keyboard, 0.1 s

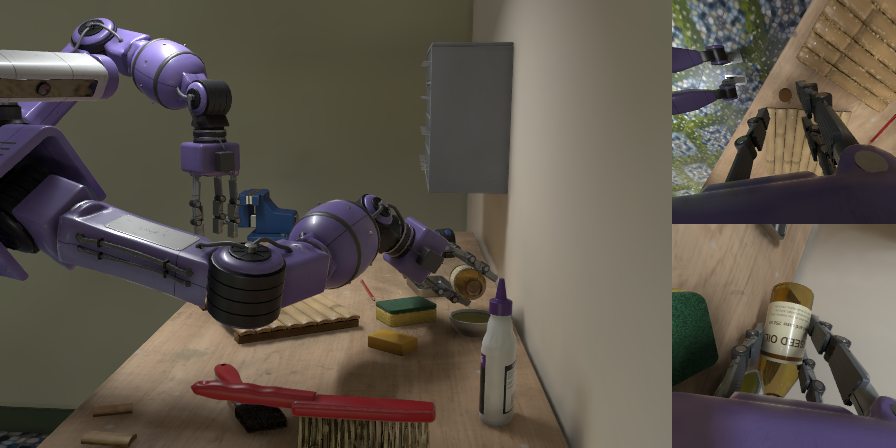R 242 350 1352, 77 53 35, 53 -84 9, 52. L -241 268 1472, 0 100 0, 75 0 66, 46. Camera 413, 0 18 98, 100 0 0

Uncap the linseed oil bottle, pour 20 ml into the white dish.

R> x6
